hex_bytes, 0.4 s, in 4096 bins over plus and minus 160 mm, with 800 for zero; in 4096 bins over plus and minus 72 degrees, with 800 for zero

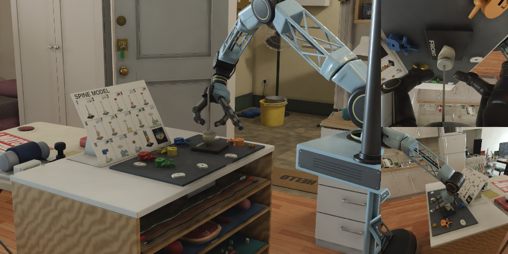R 76 526 2192, -23 86 -46, 88 -1 -47, 42, tips 0 -34 158, 30 124 157, 0 32 160, -30 124 157. Base. Camera 638, 0 24 97, 100 0 0

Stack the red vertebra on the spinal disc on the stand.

80080080080080080007280053F8CD800800800800A958D1800800800800800800
